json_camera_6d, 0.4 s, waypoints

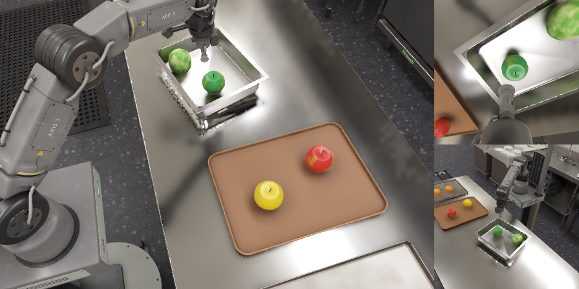R -36 -247 997, 5 55 84, -27 -80 54, 40. Camera 1758, -4 -55 -84
{"arm": {"position": [-0.036, -0.247, 0.997], "rotation": [-0.962, 0.250, -0.107, -0.267, -0.800, 0.537], "gripper": 0.040}}

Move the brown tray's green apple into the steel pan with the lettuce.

{"arm": {"position": [-0.040, -0.247, 0.989], "rotation": [-0.963, 0.248, -0.109, -0.267, -0.799, 0.539], "gripper": 0.040}}
